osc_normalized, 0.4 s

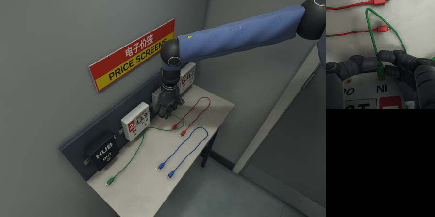R 822 -375 891, 4 0 -100, 11 99 1, 4, tips 0 -16 159, 15 4 160, -15 16 161. Camera 428 76 1597, 46 -48 -75, -73 -69 0

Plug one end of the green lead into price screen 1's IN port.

[0.013, 0.000, 0.003, 0.000, 0.000, 0.000, 1.00, 0.000, 0.009, -0.002, 0.000, -0.011, -0.002, 0.000, -0.012, -0.005]
